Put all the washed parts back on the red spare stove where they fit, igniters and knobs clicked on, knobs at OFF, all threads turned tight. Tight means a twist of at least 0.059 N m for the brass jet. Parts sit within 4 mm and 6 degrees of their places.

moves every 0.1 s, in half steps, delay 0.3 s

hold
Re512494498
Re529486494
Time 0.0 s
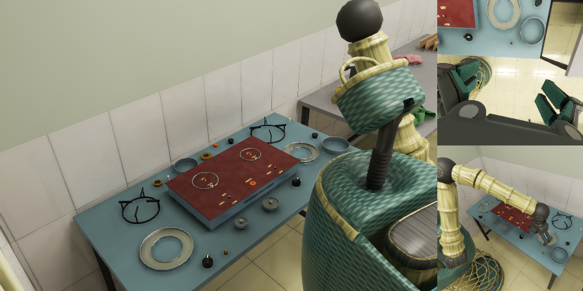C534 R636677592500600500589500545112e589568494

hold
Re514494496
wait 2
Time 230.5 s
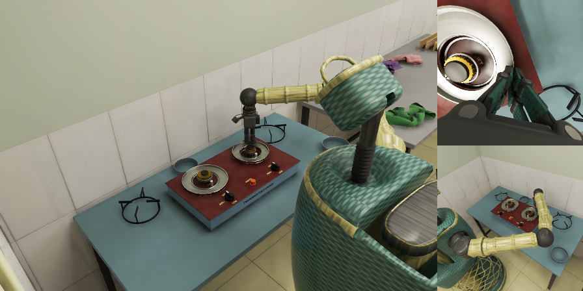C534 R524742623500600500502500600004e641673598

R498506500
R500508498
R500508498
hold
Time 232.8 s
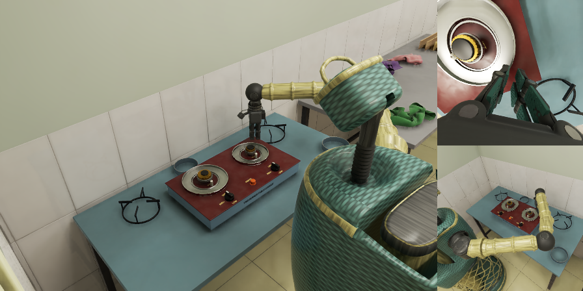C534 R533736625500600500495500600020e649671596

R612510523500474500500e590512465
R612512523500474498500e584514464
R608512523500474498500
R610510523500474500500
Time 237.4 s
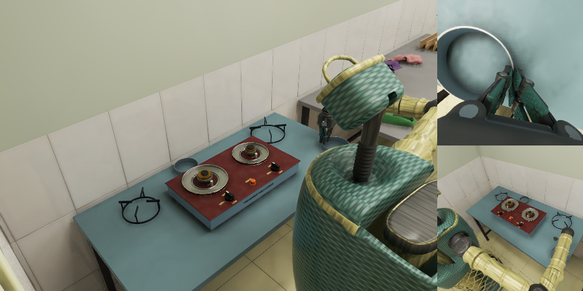C534 R624762647500600500427499568007e711682566

R498410498
R491406495
R480414489
R459434479e486494514
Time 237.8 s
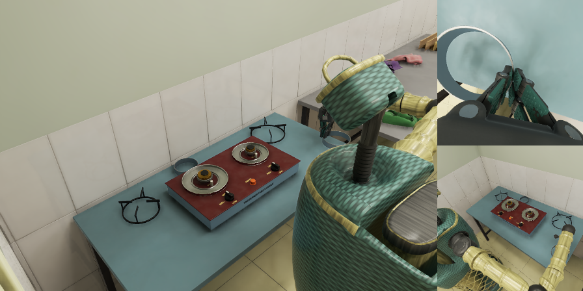C534 R624751647500600501427499568007e712681565

R437452470e477494521
R416474461e468494529
R403484455
R396494452
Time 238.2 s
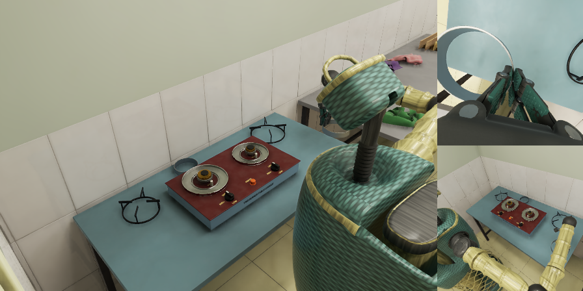C534 R619733645499600501427499568007e711678566

R394492452
R394494452
R396496452e443490538
R398498452e439496539
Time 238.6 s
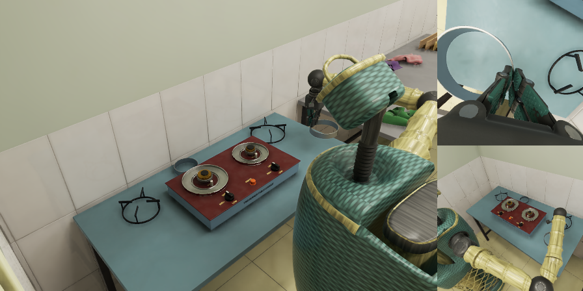C534 R600729636500600501427500568007e702676573

R403498453
R401496455
R396492452e426484536
R392490448e418492538
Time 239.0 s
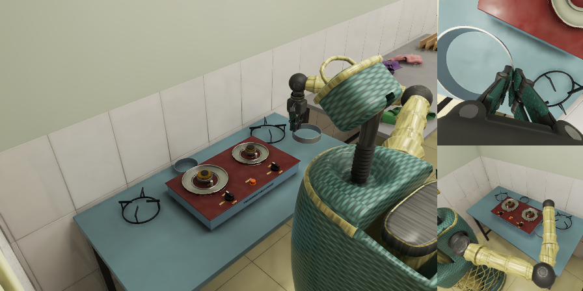C534 R577728624501600501427500568007e690674581

R394492450
R396496452
R398496452e411490529
R396494450e407490525
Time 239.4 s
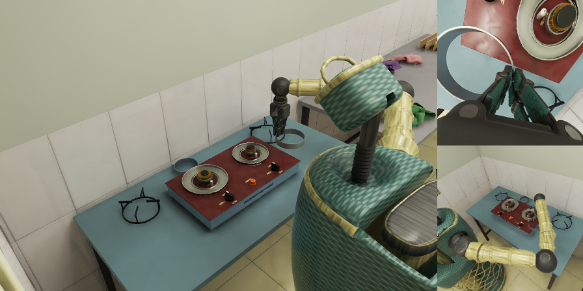C534 R556727614500600501427500568007e673671589

R396494450e402486522
R396492452e402486518
R396494452e403494515
R398496452e403496512
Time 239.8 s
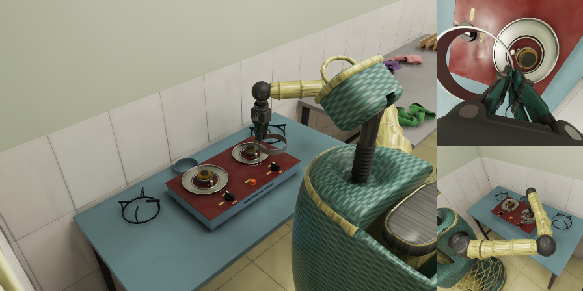C534 R533726603500600500427500568007e653668595

R396494452e398490506
R394494450e393488501
R396494452e395492496
R396492452e396494492
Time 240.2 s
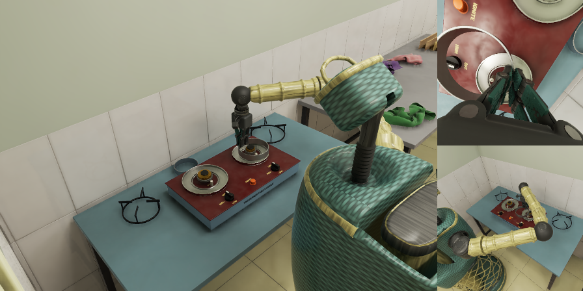C534 R511725592500600500427500568007e631666598

R396494450e397496488
R398496452e401494484
R400496451e400498480
R409500456e410502478
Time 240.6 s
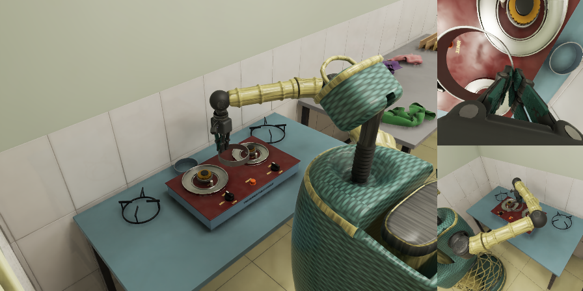C534 R489724581501600500427500568007e608664597

R422510464
R446524477
R468536484
R487544494e484526498
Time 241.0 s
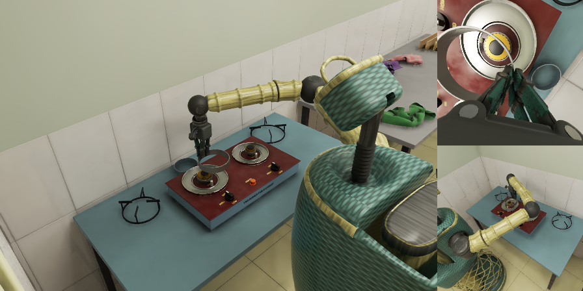C534 R468724571501600500427500568007e586663592

R496546499e496530503
R500542500498500500500
R502534500
R500520500
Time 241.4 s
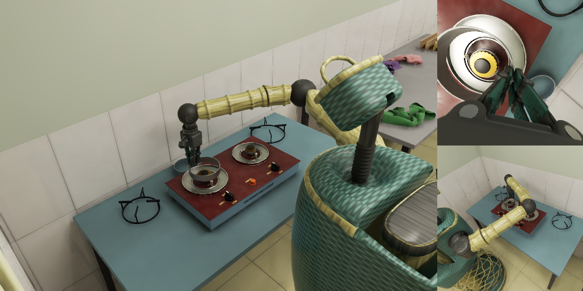C534 R460731567500600501427500568007e577666589

R500510498
R500506498
R500506500
hold
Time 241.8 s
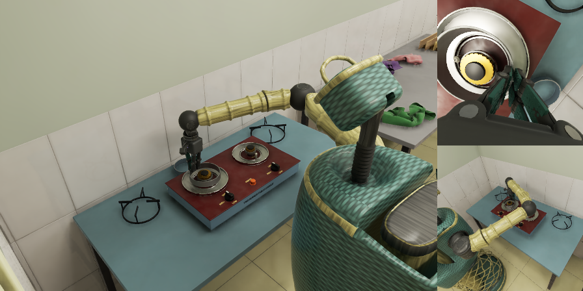C534 R459738567500600500427500568007e577670590

R502502500
hold
hold
hold
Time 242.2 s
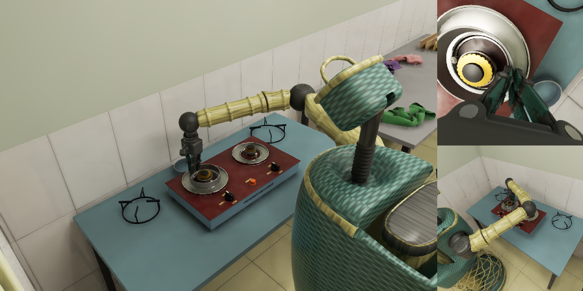C534 R459740567500600500427500568007e577670590

R498500498
R498504498
R498506498
R500506500
R500506500e498510500
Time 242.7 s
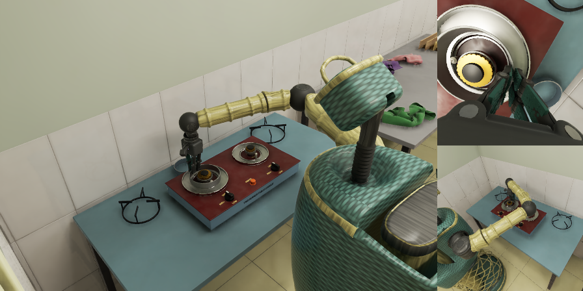C534 R459740567500600500427500568007e577671590

R500508500
R500508500
R500506498
R500504498
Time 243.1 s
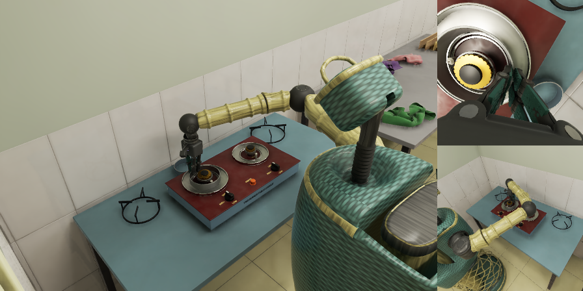C534 R459742567500600500427500568007e577672590

hold
R500504500
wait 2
R500502500500500500510
R500500500
hold
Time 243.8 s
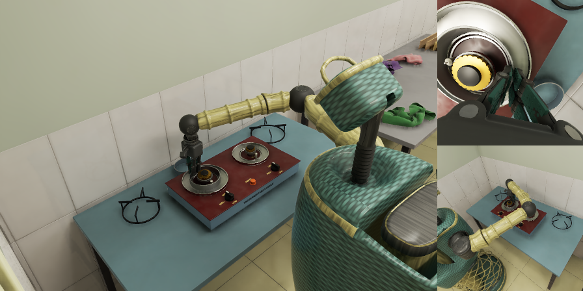C534 R459742567500600500427500568007e577672590

hold
hold
R500498500
hold
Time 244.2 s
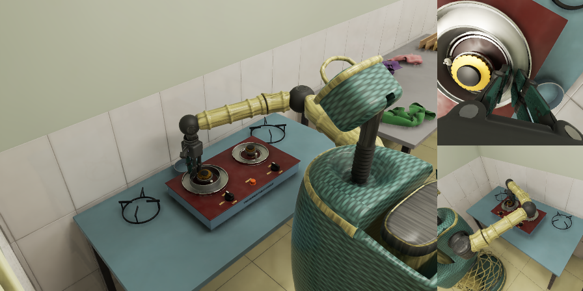C534 R459743567500600500427500568017e577672590

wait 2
R500492498
R500482500
R500466502500504500500e502488500
R499454510500510500500e504482499
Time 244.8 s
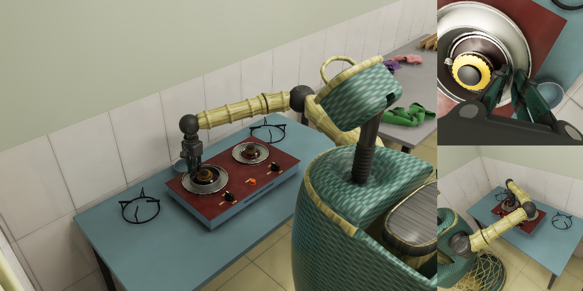C534 R459742567500600500427500568017e577672590

R496458531500524500500e504482499
R493472551500542500511e498486498
R490500574500560500500e496498499
R487522593500574500500e494512499
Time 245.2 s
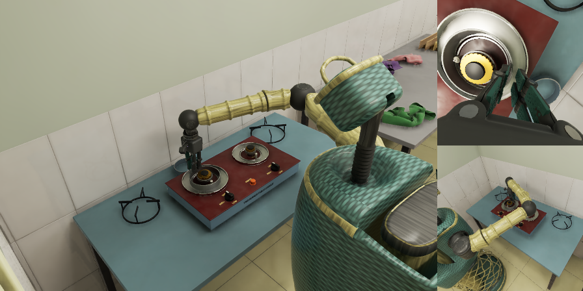C534 R459736568500600500429500571017e577669590

R487534599500580500500e486520498
R488536601500582500500e483520496
R488538601502584500500e477522493
R487538597502580500500e477522491
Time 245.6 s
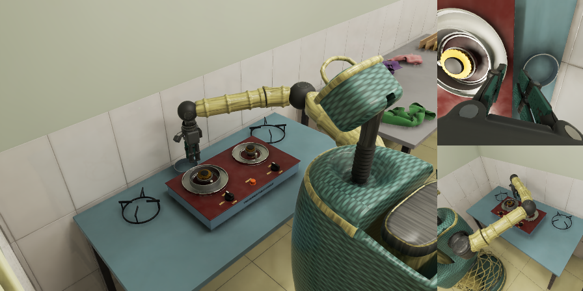C534 R457734583500600500464500593028e577669589

R489542582502570502500e477526493
R491544566502554502500e479524493
R496546541502534500500e483524492
R497542521502518500500e492522497
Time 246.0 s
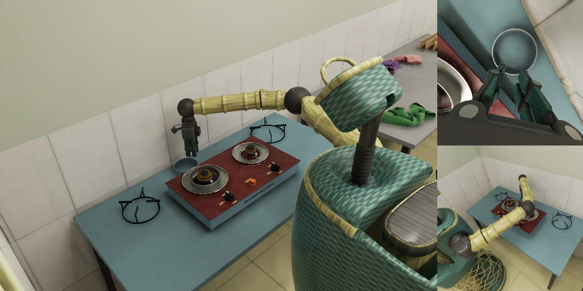C534 R454742604501600499524501597028e572674588

R499528506e500518500
R500512502e500504500
R502512498e500504500
R500508500e500502500
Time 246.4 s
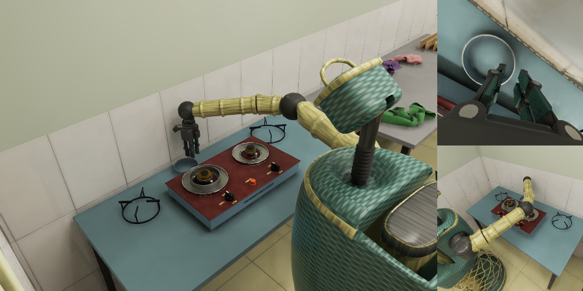C534 R452752614501600499551501586028e568679586

Re502502502
R500502498
hold
hold
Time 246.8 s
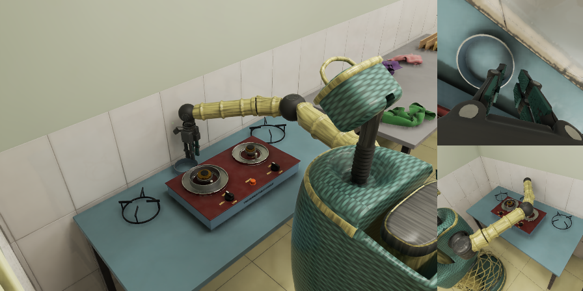C534 R452754615500600500551500586028e568680586

hold
hold
hold
hold
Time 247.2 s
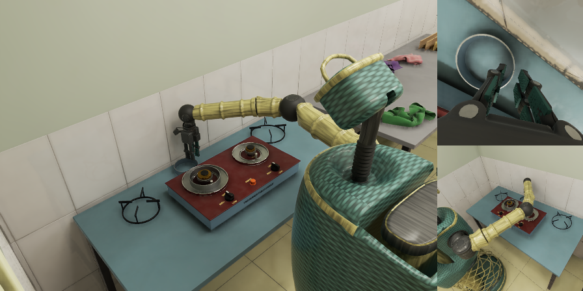C534 R452755614500600500551500586028e568681586

R500508500500508500500
R502516500500514500500
R502524498500514500500
R502528498502512500500
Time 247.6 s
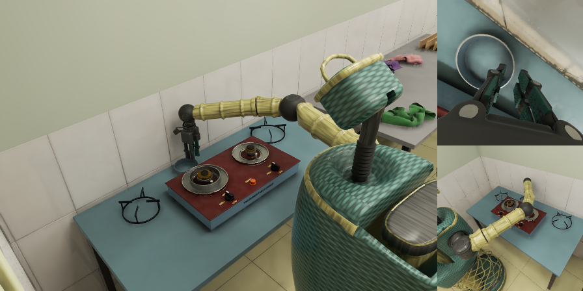C534 R452755614500600500551500586028e568680586

R502524498
R500516500500502500500
R500508500
hold
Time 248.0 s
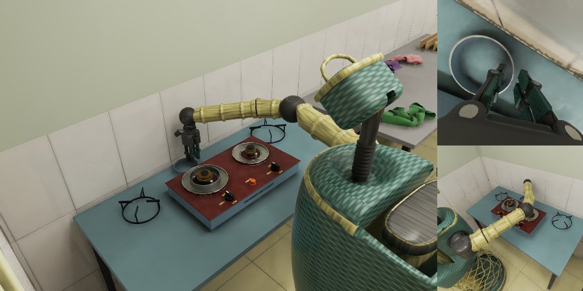C534 R452760614500600500559500580028e568682586

R500500500500500500472
hold
hold
hold
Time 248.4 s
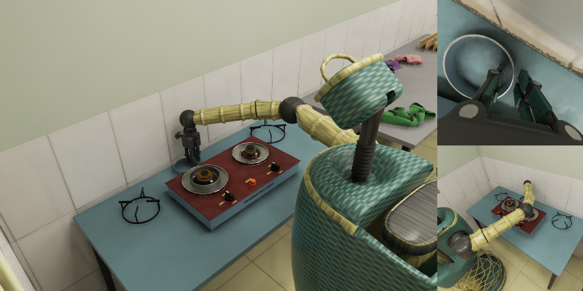C534 R453762614500600500560500580028e568683586

hold
hold
R500492500
R500482500
R500462498e506488503
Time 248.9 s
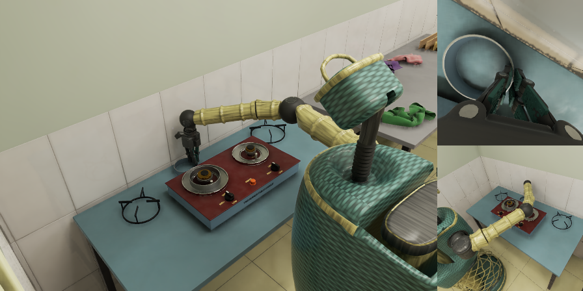C534 R453762614500600500560500580007e567683586

R502442498e509480505
R504420499e510462503
R508410499e515452504
R526416496e532460512
